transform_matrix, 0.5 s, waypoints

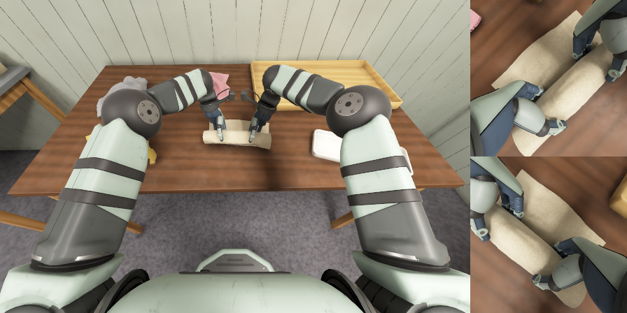R 545 -56 33, -69 31 -66, 69 0 -72, 33, tips 13 17 105, 18 63 106, 4 63 105, -10 67 102. L 553 47 31, -73 -18 -66, -68 11 73, 32, tips 13 -13 105, 18 -58 106, 3 -56 105, -11 -52 102. Base. Head 0 55. Camera 128 0 524, 57 0 -82, 0 -100 0
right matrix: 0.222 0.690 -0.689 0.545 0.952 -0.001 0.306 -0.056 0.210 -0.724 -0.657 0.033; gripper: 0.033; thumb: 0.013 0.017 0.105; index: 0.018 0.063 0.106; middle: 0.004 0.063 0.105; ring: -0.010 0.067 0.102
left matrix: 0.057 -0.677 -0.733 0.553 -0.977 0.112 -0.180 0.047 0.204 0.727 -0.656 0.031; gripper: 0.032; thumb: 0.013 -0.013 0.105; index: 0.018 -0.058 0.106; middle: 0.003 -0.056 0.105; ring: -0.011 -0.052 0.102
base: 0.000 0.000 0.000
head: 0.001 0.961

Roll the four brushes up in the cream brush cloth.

right matrix: 0.257 0.532 -0.807 0.534 0.950 0.016 0.313 -0.055 0.179 -0.847 -0.501 0.035; gripper: 0.014; thumb: 0.013 0.024 0.104; index: 0.018 0.057 0.105; middle: 0.004 0.061 0.105; ring: -0.011 0.065 0.102
left matrix: 0.088 -0.523 -0.848 0.541 -0.982 0.099 -0.163 0.047 0.169 0.846 -0.505 0.033; gripper: 0.013; thumb: 0.013 -0.021 0.104; index: 0.018 -0.054 0.105; middle: 0.003 -0.054 0.104; ring: -0.010 -0.050 0.102
